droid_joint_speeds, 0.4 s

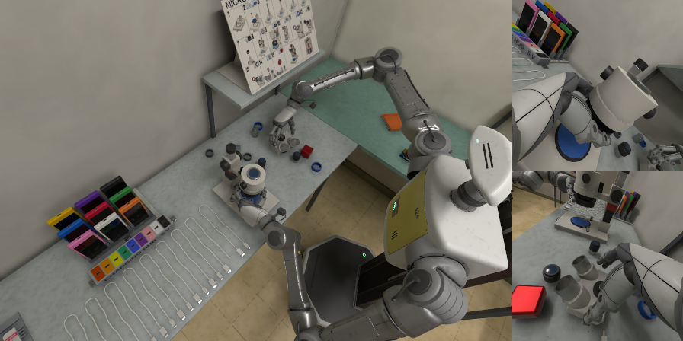R joints 78 81 -89 101 133 -43 -36, 591 -333 71, -20 17 -96, 59 81 2, 104, tips 9 -10 133, 25 112 135, 7 113 136, -11 43 71. L joints 26 35 -46 118 -4 -38 128, 633 14 127, 29 -93 -24, -96 -30 0, 77, tips 11 -2 134, 26 -95 136, 7 -96 135, -11 -44 64. Torso joints 684. Base. Camera 501 492 995, 13 -54 -83, -94 -34 7

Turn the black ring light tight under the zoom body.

[0.00, 0.00, 0.00, 0.00, 0.00, 0.00, 0.00, 0.00, 0.000, 0.000, 0.000, 0.000, 0.000, 0.000, 0.000, 0.000, 0.000, 0.000, 0.000, 0.000, -0.22, -0.56, 0.10, 0.00, -0.77, -0.64, 0.10, 0.40, -0.001, -0.002, -0.001, 0.000, 0.000, 0.000, 0.000, 0.000, 0.000, 0.000, -0.002, -0.005, 0.000, 0.000, 0.000, 0.000]
